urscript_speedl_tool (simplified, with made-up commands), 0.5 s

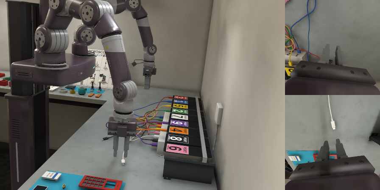R -42 455 886, -1 100 0, 100 1 4, 25. L 57 386 1610, 0 100 0, 15 0 99, 22. Base. Camera 523, 2 26 96, 100 -8 0

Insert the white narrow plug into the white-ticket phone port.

right: speedl(in_tool([-0.001, 0.000, 0.001, 0.00, 0.00, 0.00]), a=5)
right: rq_move(188)
left: speedl(in_tool([0.000, -0.001, 0.000, 0.00, 0.00, 0.00]), a=5)
left: rq_move(196)
set_base([0.000, 0.108, 0.000])
